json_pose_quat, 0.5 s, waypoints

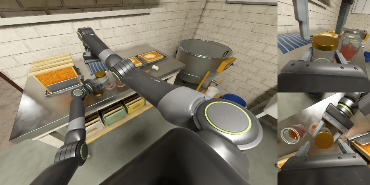R 717 -114 128, 0 0 -100, 29 96 0, 96. L 721 -118 60, 54 -83 -10, -84 -55 0, 71. Camera 125 -44 478, 58 -38 -73, -54 -84 0
{"right": {"position": [0.717, -0.114, 0.128], "rotation": [0.001, -0.147, -0.989, -0.002], "gripper": 0.096}, "left": {"position": [0.721, -0.118, 0.060], "rotation": [0.320, 0.653, -0.352, 0.590], "gripper": 0.071}}

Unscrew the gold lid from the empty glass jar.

{"right": {"position": [0.717, -0.112, 0.105], "rotation": [0.000, -0.147, -0.989, -0.002]}, "left": {"gripper": 0.061}}
